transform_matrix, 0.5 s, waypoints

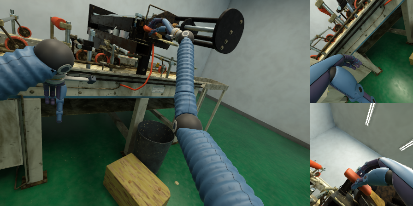R 1070 -595 1161, 85 29 -44, 43 8 90, 24, tips 16 27 146, 24 67 143, 6 66 143, -11 66 139. L 818 -110 785, 0 0 -100, -100 0 0, 116, tips 15 27 139, 23 -111 142, 6 -111 142, -11 -112 137. Head -39 2. Camera 264 -60 1092, 69 -63 -36, -57 -78 26
right matrix: -0.297 0.431 0.852 1.070 0.953 0.082 0.291 -0.595 0.056 0.899 -0.435 1.161; gripper: 0.024; thumb: 0.016 0.027 0.146; index: 0.024 0.067 0.143; middle: 0.006 0.066 0.143; ring: -0.011 0.066 0.139
left matrix: -0.001 -1.000 -0.002 0.818 -1.000 0.001 0.002 -0.110 -0.002 0.002 -1.000 0.785; gripper: 0.116; thumb: 0.015 0.027 0.139; index: 0.023 -0.111 0.142; middle: 0.006 -0.111 0.142; ring: -0.011 -0.112 0.137
head: -0.679 0.035

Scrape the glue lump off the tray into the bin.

right matrix: -0.297 0.433 0.851 1.029 0.953 0.080 0.292 -0.602 0.059 0.898 -0.436 1.160; gripper: 0.009; thumb: 0.020 0.060 0.141; index: 0.021 0.043 0.134; middle: 0.005 0.053 0.138; ring: -0.010 0.059 0.136
left matrix: 0.000 -1.000 -0.002 0.818 -1.000 0.000 0.002 -0.110 -0.002 0.002 -1.000 0.784
head: -0.679 0.037
